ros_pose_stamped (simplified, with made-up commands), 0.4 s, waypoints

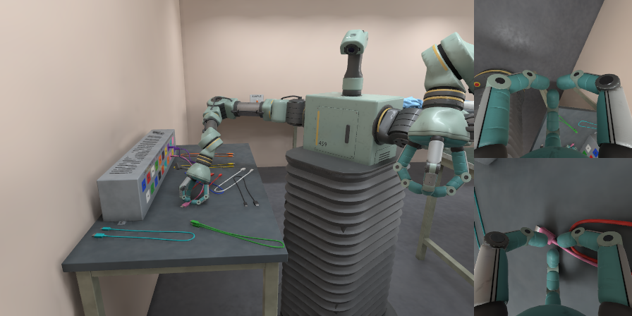R 511 -315 7, 53 11 -84, -82 -18 -54, 17, tips 0 -17 133, 14 7 132, -14 8 132. L 420 409 269, 36 13 -93, 87 32 38, 12, tips 0 14 132, 12 -7 132, -12 -7 133. Base. Camera 959 586 487, -57 -76 -30, -80 60 -2
right_pose: {position: {x: 0.5113, y: -0.3153, z: 0.0071}, orientation: {x: -0.746, y: 0.604, z: -0.176, w: 0.218}}
right_gripper: {position: 0.0167}
right_thumb: {thumb_x: 0.0000, thumb_y: -0.0167, thumb_z: 0.1327}
right_index: {index_x: 0.0137, index_y: 0.0075, index_z: 0.1315}
right_middle: {middle_x: -0.0145, middle_y: 0.0084, middle_z: 0.1324}
left_pose: {position: {x: 0.4197, y: 0.4094, z: 0.2690}, orientation: {x: 0.562, y: 0.805, z: 0.156, w: 0.112}}
left_gripper: {position: 0.0124}
left_thumb: {thumb_x: 0.0000, thumb_y: 0.0144, thumb_z: 0.1325}
left_index: {index_x: 0.0122, index_y: -0.0071, index_z: 0.1325}
left_middle: {middle_x: -0.0121, middle_y: -0.0073, middle_z: 0.1326}
base: {forward: 0.0000, left: 0.0000, turn_left: 0.000}

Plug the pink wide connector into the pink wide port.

right_pose: {position: {x: 0.5110, y: -0.3152, z: 0.0172}, orientation: {x: -0.746, y: 0.604, z: -0.176, w: 0.218}}
right_gripper: {position: 0.0105}
right_thumb: {thumb_x: 0.0000, thumb_y: -0.0146, thumb_z: 0.1328}
right_index: {index_x: 0.0122, index_y: 0.0069, index_z: 0.1327}
right_middle: {middle_x: -0.0125, middle_y: 0.0075, middle_z: 0.1324}
left_pose: {position: {x: 0.4198, y: 0.4091, z: 0.2690}, orientation: {x: 0.562, y: 0.805, z: 0.156, w: 0.112}}
left_gripper: {position: 0.0127}
left_thumb: {thumb_x: 0.0000, thumb_y: 0.0144, thumb_z: 0.1326}
left_index: {index_x: 0.0122, index_y: -0.0073, index_z: 0.1330}
left_middle: {middle_x: -0.0121, middle_y: -0.0075, middle_z: 0.1331}
